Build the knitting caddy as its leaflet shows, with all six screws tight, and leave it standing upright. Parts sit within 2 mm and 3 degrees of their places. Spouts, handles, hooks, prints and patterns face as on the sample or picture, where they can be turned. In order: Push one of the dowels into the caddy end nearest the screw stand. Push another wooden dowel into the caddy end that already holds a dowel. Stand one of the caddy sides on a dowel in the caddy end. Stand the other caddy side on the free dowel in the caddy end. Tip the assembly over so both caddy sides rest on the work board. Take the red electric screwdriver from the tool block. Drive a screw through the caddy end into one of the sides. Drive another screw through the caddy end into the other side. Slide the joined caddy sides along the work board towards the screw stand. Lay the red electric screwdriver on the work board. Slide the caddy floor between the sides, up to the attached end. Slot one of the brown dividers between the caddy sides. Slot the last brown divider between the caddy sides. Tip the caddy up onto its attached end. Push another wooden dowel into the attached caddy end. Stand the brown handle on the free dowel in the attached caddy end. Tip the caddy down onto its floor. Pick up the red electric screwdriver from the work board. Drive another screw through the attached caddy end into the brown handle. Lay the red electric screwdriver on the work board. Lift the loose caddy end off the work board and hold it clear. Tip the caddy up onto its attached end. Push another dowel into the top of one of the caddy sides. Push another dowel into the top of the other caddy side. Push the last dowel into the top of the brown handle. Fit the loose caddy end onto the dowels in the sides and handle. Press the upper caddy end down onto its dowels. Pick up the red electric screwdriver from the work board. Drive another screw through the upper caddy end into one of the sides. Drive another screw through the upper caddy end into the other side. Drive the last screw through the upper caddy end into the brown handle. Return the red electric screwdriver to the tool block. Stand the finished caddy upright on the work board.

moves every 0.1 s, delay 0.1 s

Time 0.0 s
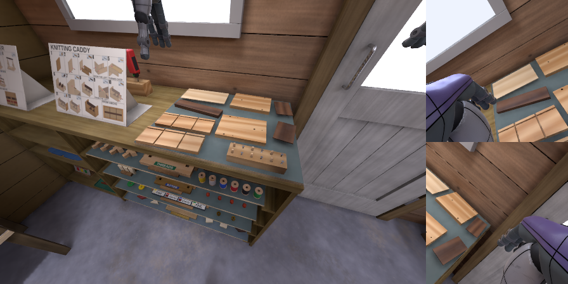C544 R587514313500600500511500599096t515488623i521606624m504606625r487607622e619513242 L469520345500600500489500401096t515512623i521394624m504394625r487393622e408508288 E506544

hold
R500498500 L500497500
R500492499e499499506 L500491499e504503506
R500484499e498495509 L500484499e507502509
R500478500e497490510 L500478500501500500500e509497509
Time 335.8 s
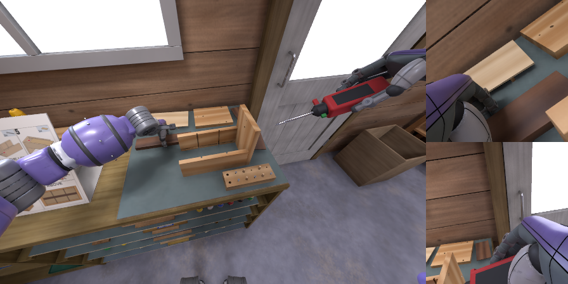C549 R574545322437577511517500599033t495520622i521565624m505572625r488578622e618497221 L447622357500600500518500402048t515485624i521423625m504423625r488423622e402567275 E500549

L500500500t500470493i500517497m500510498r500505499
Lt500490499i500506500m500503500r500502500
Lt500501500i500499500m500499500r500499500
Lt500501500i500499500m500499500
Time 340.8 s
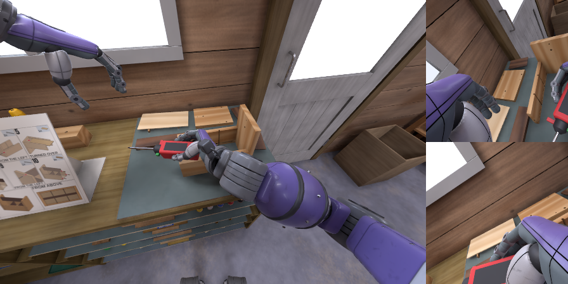C549 R472586311411544514520510597035t501519623i522567625m505572625r488577622e575597262 L440545321500600500443500418066t515494624i521413626m504413625r487412622e380534256 E500549

R479536468499500504500e487522462
R481536474499500504500e490517465
R487532483e494511474
R493530490500500501500e498507481
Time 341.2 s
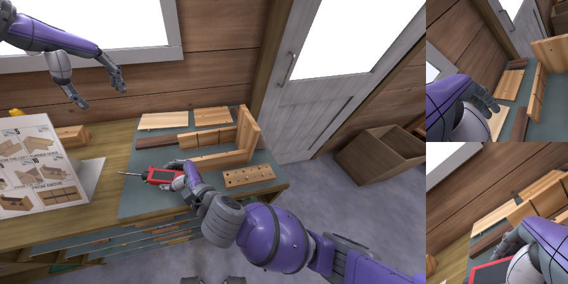C549 R463602298409538514520512597035t501519623i522567625m505572625r488577622e571605248 L440545321500600500443500418066t515494624i521413626m504413625r487412622e380534256 E500549

R497522496500500501500e500503488
R500514499e501501494
R501508500e501500497
Re500500499
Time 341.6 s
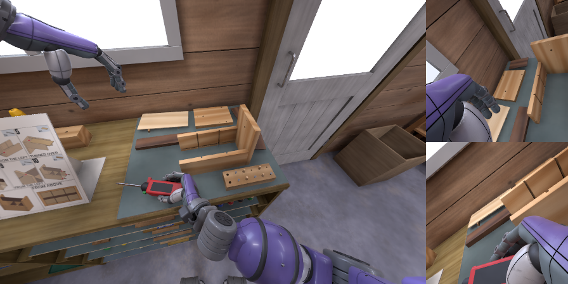C549 R462610296408537514520512597035t501519623i522567625m505572625r488577622e571606244 L440545321500600500443500418066t515494624i521413626m504413625r487412622e380534256 E500549

hold
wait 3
R500499501
hold
hold
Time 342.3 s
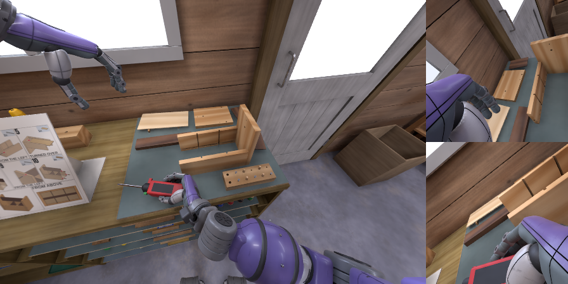C549 R462610297408538514520512597035t501519623i522567625m505572625r488577622e571605244 L440545321500600500443500418066t515494624i521413626m504413625r487412622e380534256 E500549

hold
R501501499503499500500
R501504499505498500500
R501508499507497499500
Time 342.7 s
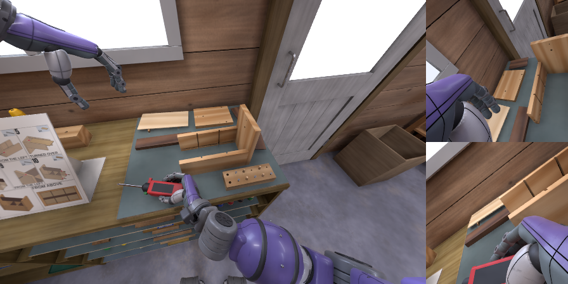C549 R462611297408537514518508598035t501519623i522567625m505572625r488577622e572605243 L440545321500600500443500418066t515494624i521413626m504413625r487412622e380534256 E500549

R502510499508496499500
R502511499506496499500
R501510499503498500500e504499498
R500507499
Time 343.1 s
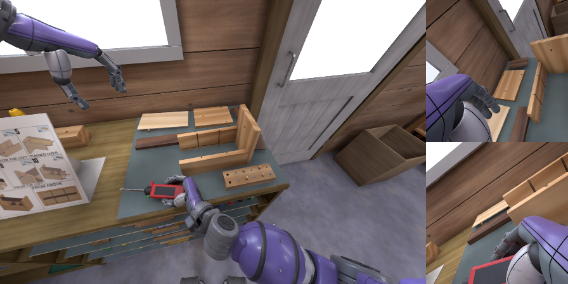C549 R463616296408537513514500599035t501519623i522567625m505572625r488577622e574605242 L440545321500600500443500418066t515494624i521413626m504413625r487412622e380534256 E500549

R500504499
R500502500
hold
hold
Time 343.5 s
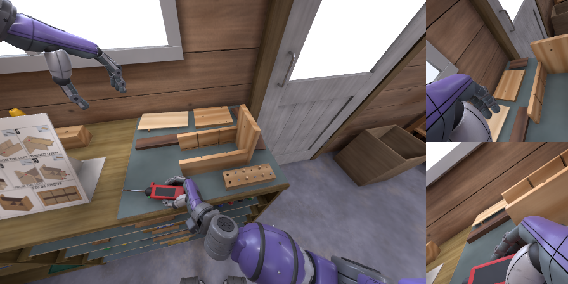C549 R463617296408537513514500599036t503519623i522568625m505572625r488577622e574605242 L440545321500600500443500418066t515494624i521413626m504413625r487412622e380534256 E500549

Rt503514498i500494499m500495499
Rt501505500i500498500m500498500
R500501500501500500500t500499500i500501500m500501500r500501500
Rt499498500r500502500
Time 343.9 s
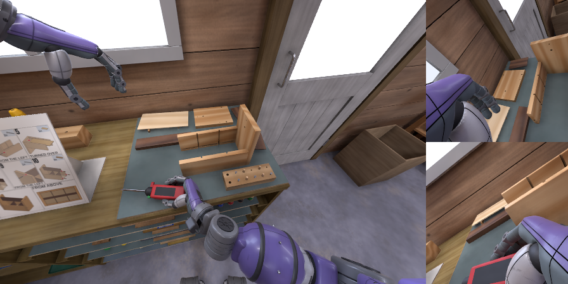C549 R463617296408537513514499599038t504518623i522570625m505573626r488577622e574605241 L440545321500600500443500418066t515494624i521413626m504413625r487412622e380534256 E500549

Rt499498500i500501500m500502500r500503500
Rt499498500i500501500m500502500r500503500
Rt501495500i500507500m500506500r500506500
Rt506490501i499515500m500510500r500510500
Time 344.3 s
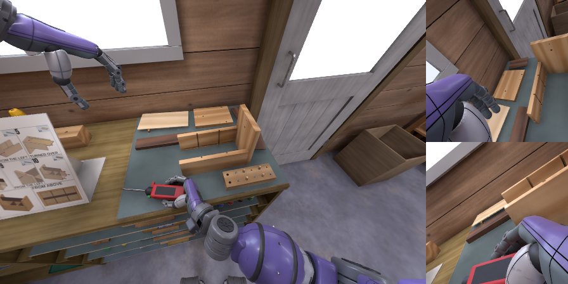C549 R463617296408537513514499599044t503516623i522573625m505577625r488581622e574605241 L440545321500600500443500418066t515494624i521413626m504413625r487412622e380534256 E500549

Rt509492501i499516499m499509500r500508500
Rt509495501i499512499r500503500
Rt506499500i500502500r500498500
Ri500498501
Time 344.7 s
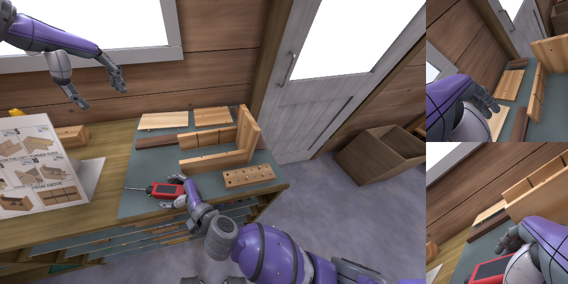C549 R463617296408537513514499599064t513508624i521589625m504585625r488588622e574605241 L440545321500600500443500418066t515494624i521413626m504413625r487412622e380534256 E500549

Rt502500500i500496501
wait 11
Lt500501500i500498499m500499500
Lt500511500i500486497m500492499r500497499
Lt500527494i500475492m500480495r500487497
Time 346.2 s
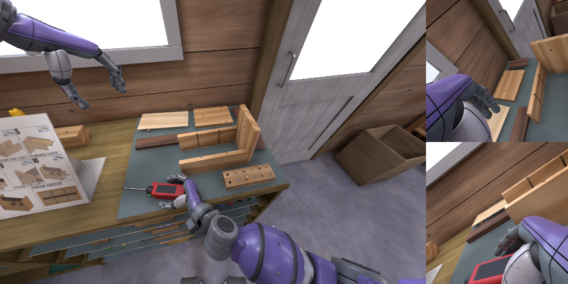C549 R463617296408537513514499599062t515508624i521585626m504585625r488586622e574605241 L440545321500600500443500418067t515494625i521412625m504413625r487412622e380534256 E500549

Lt501533488i500466486m500470490r500473492
Lt499530484i500470484m500465484r500463485
Lt499519486
Lt500508492
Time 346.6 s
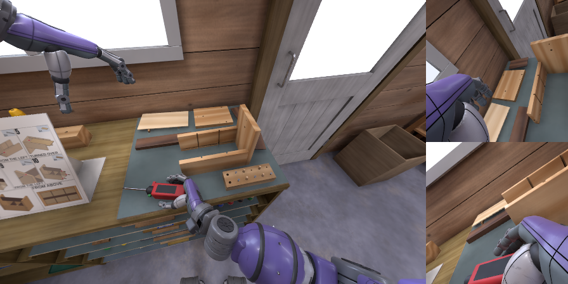C549 R463617296408537513514499599062t515508624i521585626m504585625r488586622e574605241 L440545321500600500443500418096t515531612i521375610m504378613r487380612e380534256 E500549

Lt500503496r500494495
hold
R500496500 L500503503500499500500t500494506i500505505m500505505r500504504
R500488500 L500508509500497500500t500490509i500510509m500510509r500508507
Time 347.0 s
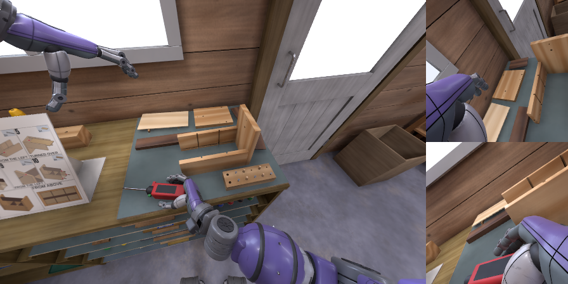C549 R463617296408537513514499599062t515508624i521585626m504585625r488586622e574605241 L440545321500600500443500418096t515536607i521370607m504370608r487370604e380534257 E500549

R501477501500499499500 L500517518500495500500t500496503i500502501m500501500r500505505
R504465503500499498500e506492524 L500525529500492500500t500501499i500502501m500502501r500501501
R510457510501498495500 L500533537500489500500t501500500i500503502m500503502r500503503
R517457518502495492500 L500536540501488500500t500498502i500504504m500504504e510511517
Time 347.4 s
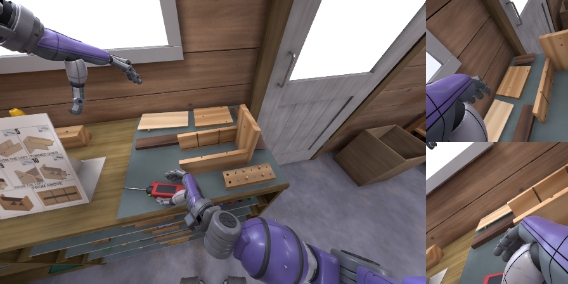C549 R464605297409539513513498599062t515508624i521585626m504585625r488586622e576602251 L440553331500600500451500413096t515531611i521376611m504375613r487376610e383538262 E500549

R522459525502493489500 L500537541501488500500t500497502i500504503m500504503e511513517
R525462530503493488500 L500537542501487500500t500497502e514515520
R526463532503493488500 L500538543500487500500t500498501i500503501e517515522
R527463532502493488500 L500537542501487500500t500501500i500500501
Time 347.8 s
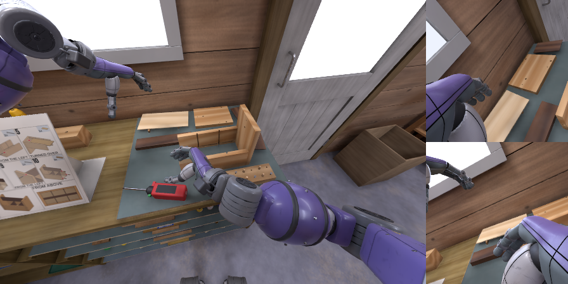C549 R474589308415553506503493600062t515508624i521585626m504585625r488586622e586585271 L440569348500600499468500405096t515527614i521380615m504380616r487379613e389544270 E500549

R528461528502494489500 L500537542501488501500t500501499
R529459523502495490500 L500538542501488501500t500495503i500503502m500503502
R530458516502495491500 L501537542501487500500t500498501i500501500m500500501
R532457511502494491500e527449505 L500538542501487500500i500500499
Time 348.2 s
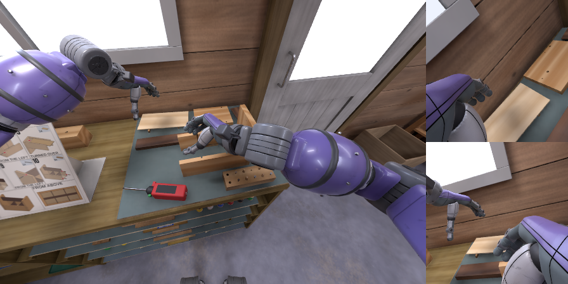C549 R486572319424565502493490599062t515508624i521585626m504585625r488586622e597564280 L439585366500600499486499401096t515525616i521382617m504381617r487379613e399551280 E500549

R534457505502494491500 L500537542501487500500m500499499
R535457500502495490500 L500538541501487501500
R535459495502495490500 L500538536501489501500
R535463490502494490500 L500538528501492500500
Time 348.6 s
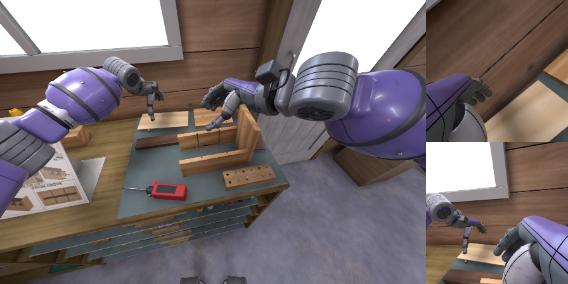C549 R501554321434575499484488598062t515508624i521585626m504585625r488586622e607545277 L439601384500600499504499400096t515525615i521381615m504380617r487379613e415556291 E500549

R537470488502493489500 L500535519501494500500
R539481487502492487500 L500527509
R541492489503492486500 L500516503
R543500492503492484500 L500507501
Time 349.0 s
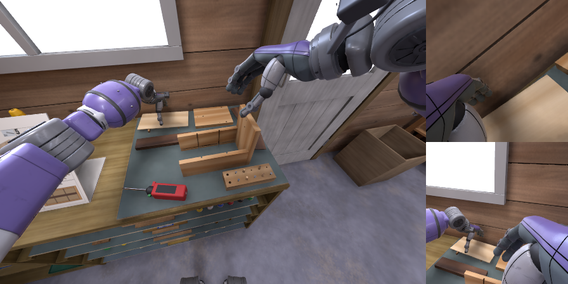C549 R518543316449586496472488595062t515508624i521585626m504585625r488586622e616536267 L439615390500600499511499401096t515525615i521381615m504380617r487379613e424559294 E500549

R544503498503491484500
R544503503503491484500
R543501508503491484500
R545500511504491483500
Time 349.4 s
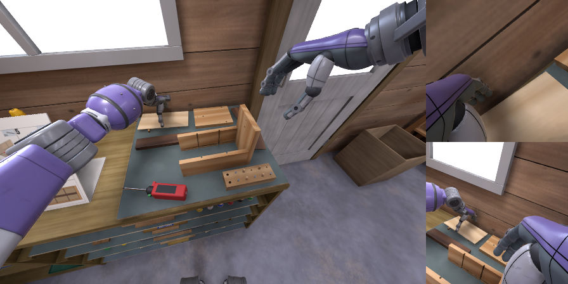C549 R538545316470595496458491590062t515508624i521585626m504585625r488586622e620533258 L439615391500600500511500401096t515525615i521381615m504380617r487379613e424559294 E500549

R543500511504491484500e504495491
R542500510503492484500e503494492 Le498496501
R534500509503493487500
R523500506502495491500
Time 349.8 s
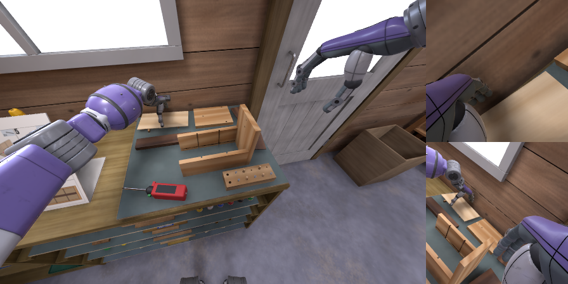C549 R557544320493600498446498584062t515508624i521585626m504585625r488586622e622531255 L439615391500600500511500401096t515525615i521381615m504380617r487379613e423558294 E500549

R514501504501497494500
R506500502
hold
hold
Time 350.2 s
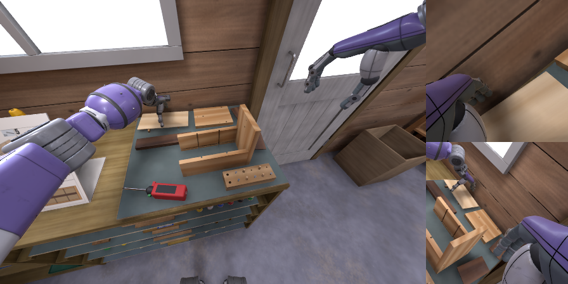C549 R563545322500600500442500582062t515508624i521585626m504585625r488586622e622531255 L439615391500600500511500401096t515525615i521381615m504380617r487379613e423558294 E500549

hold
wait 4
L500503500
L500508500
L500513500
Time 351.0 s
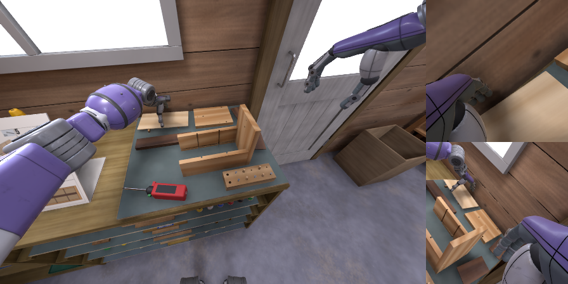C549 R562545322500600500442500582062t515508624i521585626m504585625r488586622e622531255 L439617391500600500511500401096t515525615i521381615m504380617r487379613e424559294 E500549

L500515500
L500513500
L500510500
L500506500
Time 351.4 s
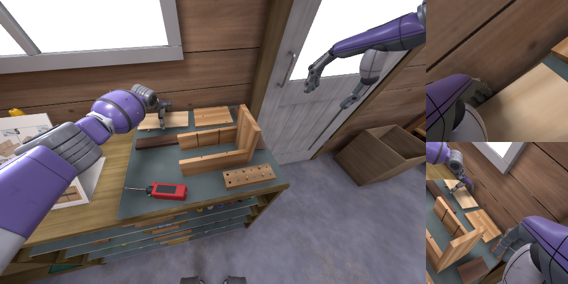C549 R562545322500600500442500582062t515508624i521585626m504585625r488586622e622531255 L439622391500600500511500401096t515525615i521381615m504380617r487379613e426561294 E500549

hold
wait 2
Lt500496503i500503503m500504504r500506504
Lt500495503m500504503
Li500504503m500505503r500506504
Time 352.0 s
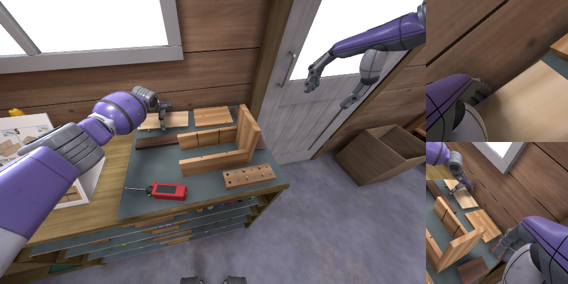C549 R562545322500600500442500582062t515508624i521585626m504585625r488586622e622531255 L439623391500600500511500401096t515524617i521382617m504382619r487382615e426561294 E500549

Li500507504m500506503r500506503
Li500507504m500505503r500506503
Lt500498501i500504502m500504503r500506503
Lt500503498i500499499m500505502r500501500
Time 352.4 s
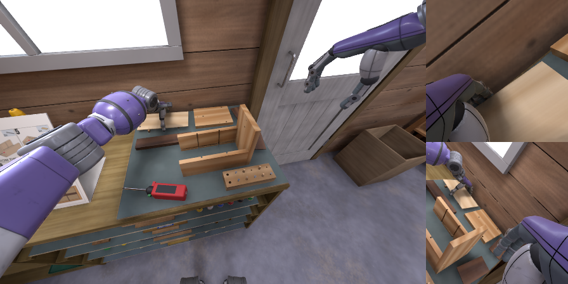C549 R563545322500600500442500582062t515508624i521585626m504585625r488586622e622531255 L439623391500600500511500401096t515521618i521387621m504388622r487389619e426561294 E500549

Lm500505503r500499499
Lm500505502
Lm500505502
Lm500507501r500499500
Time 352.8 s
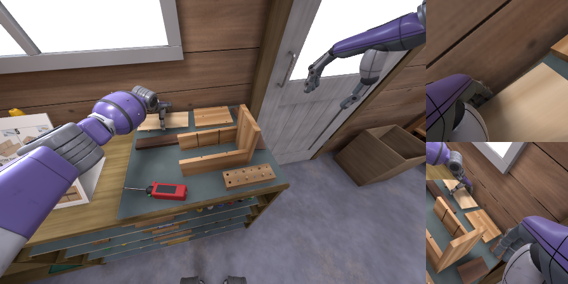C549 R563545322500600500442500582062t515508624i521585626m504585625r488586622e622531255 L439622391500600501511501401096t515524616i521386619m504391625r487388619e426561294 E500549

R499500500
hold
Lt500498501i500501500m500501500r500501500
Lt500494503i500503502m500502501
Lt500491504i500505502m500503501r500502501
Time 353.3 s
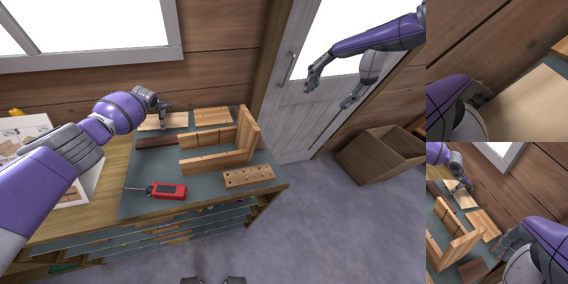C549 R562545322500600500442500582062t515508624i521585626m504585625r488586622e622531255 L439622391500600501511501401096t515523617i521387619m504392624r487388619e426561294 E500549

Lm500504501
Li500505502m500507502
Lt498495502r500502501
Lm500506501
hold
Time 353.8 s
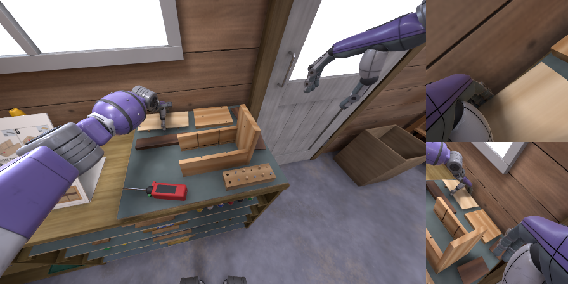C549 R562545322500600500442500582062t515508624i521585626m504585625r488586622e622531255 L439622391500600500511500401096t516520619i521389621m504392624r487390620e426561294 E500549

hold
Lt498495501m500507502
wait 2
L499500500
L499498500
L500493500t498496501m500508501r500502501
